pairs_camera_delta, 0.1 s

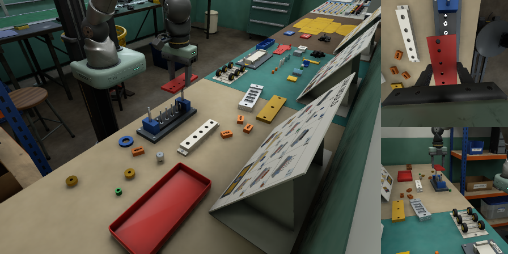R -36 -162 776, 0 78 62, -82 -36 45, 56. Camera 516, 0 -78 -63

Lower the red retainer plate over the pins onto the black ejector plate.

position x=-36 y=+24 z=-16 rotation rx=+0.0 ry=+1.2 rz=+0.9 grip=-10
